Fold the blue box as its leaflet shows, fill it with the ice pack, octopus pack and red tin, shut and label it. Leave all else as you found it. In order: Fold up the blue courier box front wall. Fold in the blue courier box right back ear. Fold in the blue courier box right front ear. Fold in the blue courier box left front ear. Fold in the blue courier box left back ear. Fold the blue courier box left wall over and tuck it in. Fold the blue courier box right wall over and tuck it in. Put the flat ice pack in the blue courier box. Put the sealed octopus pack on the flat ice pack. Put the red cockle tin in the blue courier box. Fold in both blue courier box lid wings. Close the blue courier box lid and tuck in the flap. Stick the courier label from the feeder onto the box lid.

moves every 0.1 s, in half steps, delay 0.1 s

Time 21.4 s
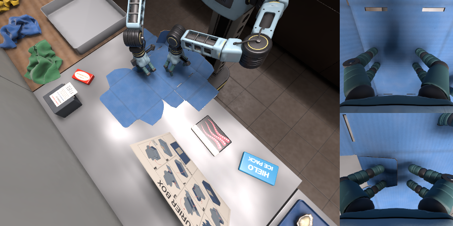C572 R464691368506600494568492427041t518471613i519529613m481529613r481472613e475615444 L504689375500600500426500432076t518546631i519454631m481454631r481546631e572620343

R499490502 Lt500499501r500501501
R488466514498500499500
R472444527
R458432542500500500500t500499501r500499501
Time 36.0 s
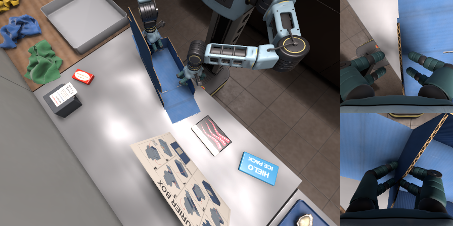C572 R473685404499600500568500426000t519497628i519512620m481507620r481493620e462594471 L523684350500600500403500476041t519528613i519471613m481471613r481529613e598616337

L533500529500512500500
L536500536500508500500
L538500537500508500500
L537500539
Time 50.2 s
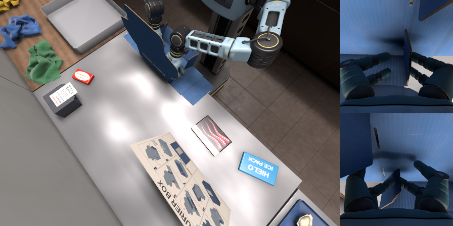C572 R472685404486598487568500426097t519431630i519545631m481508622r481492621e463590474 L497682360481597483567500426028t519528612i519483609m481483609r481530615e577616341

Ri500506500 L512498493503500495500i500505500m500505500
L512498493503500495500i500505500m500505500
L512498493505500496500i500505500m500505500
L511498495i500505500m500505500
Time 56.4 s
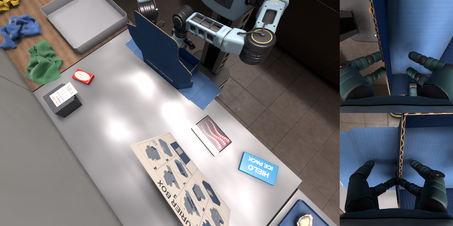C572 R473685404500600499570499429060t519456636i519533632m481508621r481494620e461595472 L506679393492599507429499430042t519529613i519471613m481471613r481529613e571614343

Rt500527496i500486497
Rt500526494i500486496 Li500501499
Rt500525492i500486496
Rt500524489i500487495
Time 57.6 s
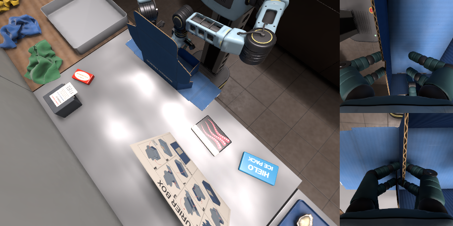C572 R473686404500600499570499429000t519502625i519515628m481508621r481494620e461595472 L506678393492599507429499430041t519529613i519471613m481472613r481529613e571614343

L517440489502492501500
L524432471506480502500
R499506502501500503500 L524444449511464505500i500499501m500499501
R499504502497500505500 L522470431516448506500
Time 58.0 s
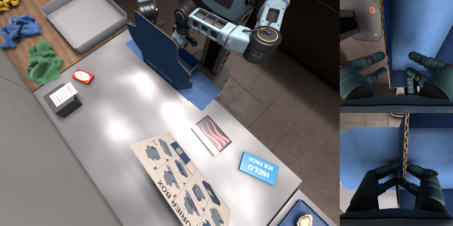C572 R473685404500600499570499429000t519502625i519515628m481508621r481494620e461595472 L509670390491599508433500426040t519529613i519472612m481472612r481529613e577611341

R501504503493500510500 L517488420518436509500
R501504503491502511500 L516498415519430508500
R501502503489502512500 L515500416518428509500e584510486
R501502503488502511500 L515498416518428509500e583506491
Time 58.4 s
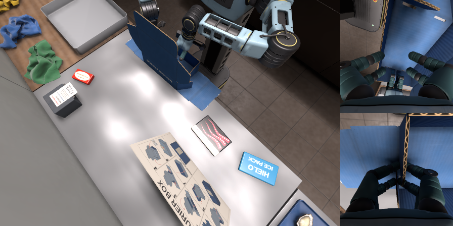C572 R473686404495600495570500429000t519502625i519516628m481508621r481494620e462594473 L511667378483598513461506408041t519529613i519471613m481471613r481529613e591613337

R501500503487500513500 L517498417519428511500
R501500503487500513500 L517496417519426511500
R501498503489500512500e499496504 L517496417519426511500
L517496417518426509500
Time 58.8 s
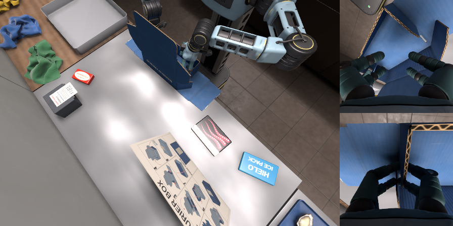C572 R473686404489599488570499429000t519503625i519516628m481509621r481494620e462591475 L513667364472595515499515401041t519529613i519471613m481471613r481529613e604614337

L516494419518430509500
R500500500 L516492419518432509500
L515504428514444507500
L510528442511460505500
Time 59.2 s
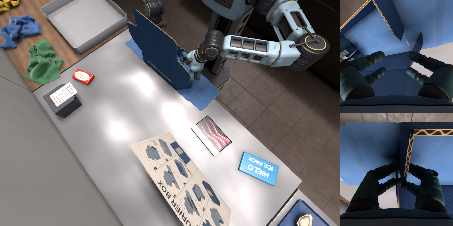C572 R472685404487598487570500429000t519503625i519516628m481509622r481494620e462592475 L515666351462592511535526410041t519529613i519471613m481471613r481529613e614616338

L504554462505476503500
L498572477502484501500
L489566505498486499500
L478540540497482498500
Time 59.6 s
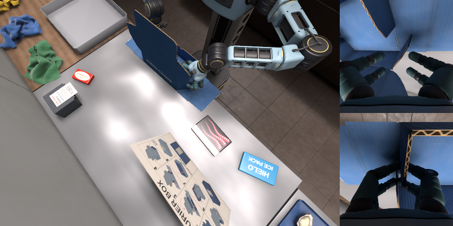C572 R472685404487598487570500429000t519503625i519516628m481509622r481494620e462592475 L516674344459591509548530418041t519529613i519471613m481471613r481529613e615619338

L467518564495480497500
L459508571492482494500e435494490
L461508565488488492500e425492493
L467512557484496487500e418488496
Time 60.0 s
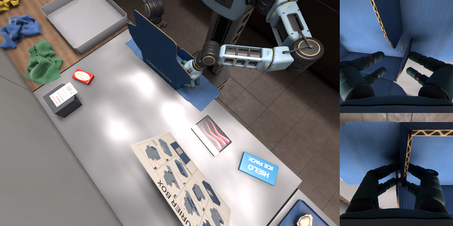C572 R472685404487598487570500429000t519503625i519516628m481509622r481494620e462592475 L511678353460592502557526422041t519529613i519471613m481471613r481529613e606619337

L478510543486502488500
L488506528
L496502514495502497500
L500500507
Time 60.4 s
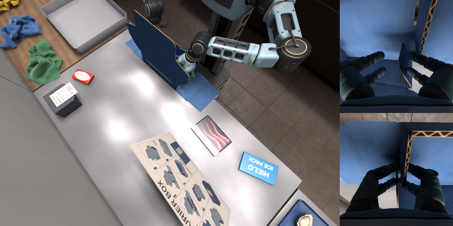C572 R472685404487598487570500429000t519503625i519516628m481509622r481494620e462592475 L507680359466594496558518421041t519529613i519471613m481471613r481529613e598617337

hold
hold
hold
R501502503 L492502509497500498500
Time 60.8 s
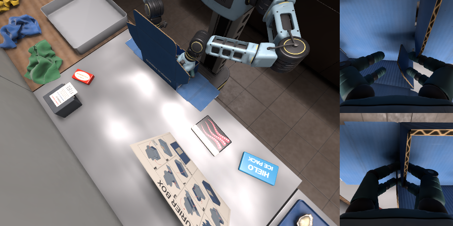C572 R472685404487598487570500429000t519503625i519516628m481509622r481494620e462592475 L507680359466594495558517420041t519529613i519471613m481471613r481529613e598617337

R501504503 L481504518493500496500
R501506503 L466508525490498493500t500499500
R501508503 L456508530488496492500
L450508524486492493500
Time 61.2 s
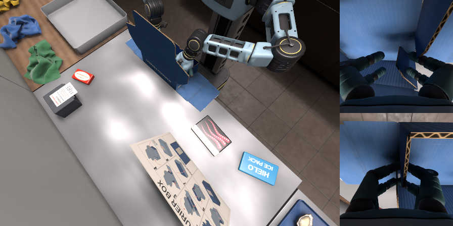C572 R472686404487598487570500429000t519503624i519516628m481509622r481494620e462592475 L504681361468595492559513420041t519529613i519471613m481471613r481529613e590617337

L451508513484488494500
L452508504486484496500r500499499
L455506499485484497500t500501500
L462504496488486497500
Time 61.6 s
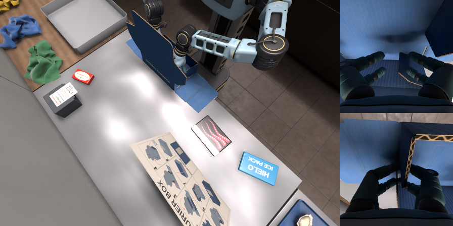C572 R472686404487598486570500429000t519504624i519516628m481508622r481494620e462592475 L496682363473595483564505423041t519528613i519471613m481471613r481529613e578617340

L471502497489490498500
L482502498
L493500500497496501500
L497500501
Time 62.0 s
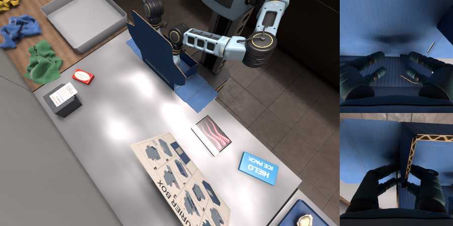C572 R472686404487598486570500429000t519504624i519517628m481508622r481494620e462592475 L492683363475594477568500427041t519529613i519471613m481471613r481528612e573617342

hold
hold
Lr500500501
hold
Lr500501501
L503500499
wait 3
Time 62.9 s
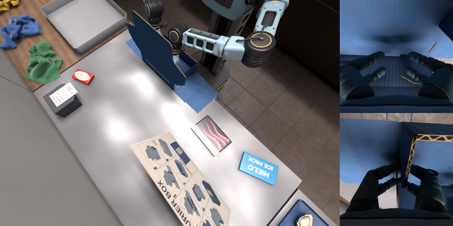C572 R472686404487598486570499429000t519504624i519517628m481508622r481494620e462592475 L492683363475594476569500427041t519529613i519471613m481471613r481529613e573617342

R502504501 L505498503
R502502501 L508494506
L517474504506502494500
R502500501 L526448501512504486500
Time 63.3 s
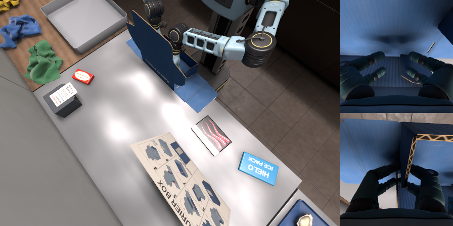C572 R472686404487598486570500429000t519504624i519517628m481508622r481494620e462592475 L493682363475594477569500427041t519529613i519471613m481471613r481529613e574617342

L537412498519504479500
L550392497527506477500r500500499e532456492
L580424481534504489500
R502500501 L615472461538500504500
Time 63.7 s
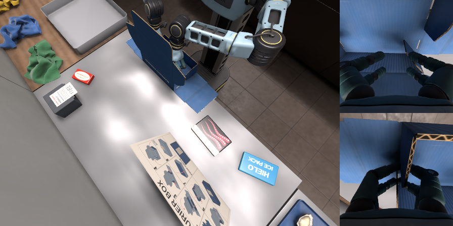C572 R472686404487598486570500429000t519504624i519517628m481508622r481494620e462592475 L500669362484598489567502426041t519529613i519471613m481471613r481529613e580611340

L642514443542496521500
L655532433543494529500
L658534433545492533500
L659534435544492534500
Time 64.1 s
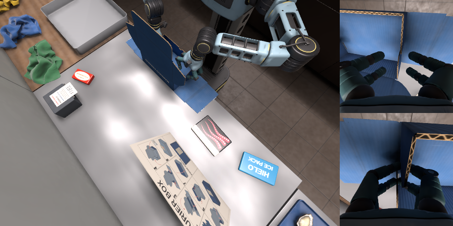C572 R473686404487598486570500429000t519504624i519517628m481508622r481494620e462592475 L522672353472595511566528431041t519529613i519471613m481471613r481528612e613618338

L659534435544490534500
R499500502500500500500 L659532435544490534500
R499502502505500496500 L660528434543490536500
R499502502510500492500 L658526433543490536500
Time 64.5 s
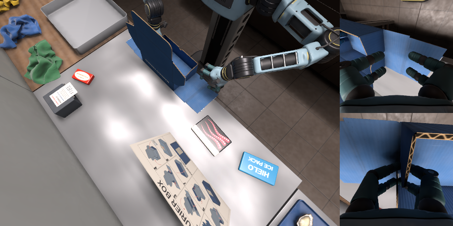C572 R472686404487598487570500429000t519504624i519517628m481508622r481494620e462592475 L546677343454583532561556444041t519529613i519471613m481471613r481528612e643620352

R499504502513502487500e499508490 L645540434538490533500e565500561
R499504502516502484500 L626560438533492527500
R499506502517500485500 L587590445521496519500
R500506500517500485500 L551612457512498511500
